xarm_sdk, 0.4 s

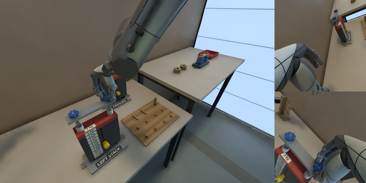R 494 32 303, -2 0 -100, 68 73 -1, 20, tips 15 30 134, 25 66 135, 7 67 135, -11 46 60. L 534 420 371, -1 0 -100, -91 42 1, 62, tips 12 -12 134, 26 -90 135, 7 -90 135, -11 -43 71. Base. Head -11 36. Camera 140 -13 571, 79 -16 -59, -19 -98 0
right.set_servo_cartesian([493.6, 32.3, 302.9, -179.5, -0.9, 136.9])
right.set_gripper_position(163)
right.move_thumb(15.2, 29.9, 133.8)
right.move_index(25.5, 65.6, 134.9)
right.move_middle(6.6, 66.5, 134.8)
right.move_ring(-10.7, 46.2, 60.4)
left.set_servo_cartesian([534.5, 420.2, 371.3, 179.7, -0.5, -115.0])
left.set_gripper_position(507)
left.move_thumb(12.2, -11.8, 133.8)
left.move_index(25.9, -89.7, 135.0)
left.move_middle(7.2, -90.0, 135.0)
left.move_ring(-10.7, -43.2, 71.1)
base.move(0.0, 0.0, 0.0)
head.move(-10.9, 35.8)

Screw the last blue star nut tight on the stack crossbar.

right.set_servo_cartesian([493.6, 30.3, 303.1, -179.8, 0.5, 132.9])
right.set_gripper_position(42)
right.move_thumb(15.3, 48.2, 128.6)
right.move_index(23.8, 55.9, 131.6)
right.move_middle(6.4, 58.3, 131.8)
right.move_ring(-10.7, 45.7, 60.4)
left.set_servo_cartesian([535.1, 418.4, 372.2, 179.8, -0.4, -115.0])
left.set_gripper_position(504)
left.move_thumb(11.7, -11.6, 133.8)
left.move_index(25.9, -89.6, 135.0)
left.move_middle(7.2, -90.7, 134.9)
left.move_ring(-10.8, -43.2, 70.7)
base.move(-0.3, 0.1, 0.0)
